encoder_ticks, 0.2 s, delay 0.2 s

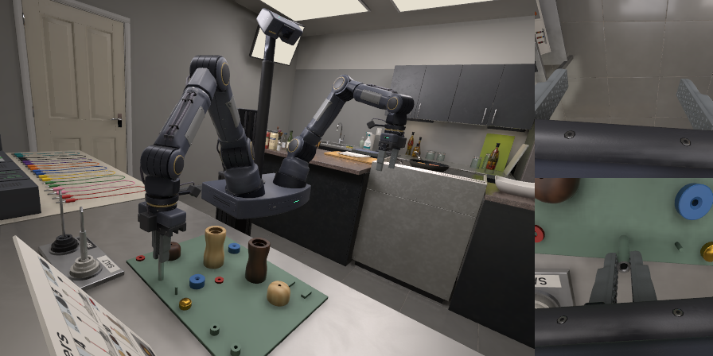R joints 46 26 -15 90 -5 47 21, 293 -598 935, 0 -1 -100, 97 22 0, 12. L joints -14 24 1 84 -20 78 20, 483 167 1139, 0 0 -100, 0 100 0, 110. Torso joints 573. Base. Camera 837 -842 1291, -67 70 -25, 70 70 11
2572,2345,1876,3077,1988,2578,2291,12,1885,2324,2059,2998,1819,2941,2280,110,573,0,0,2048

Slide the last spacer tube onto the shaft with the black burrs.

2567,2330,1874,3074,1985,2597,2293,8,1885,2324,2059,2998,1819,2941,2280,110,573,0,0,2048
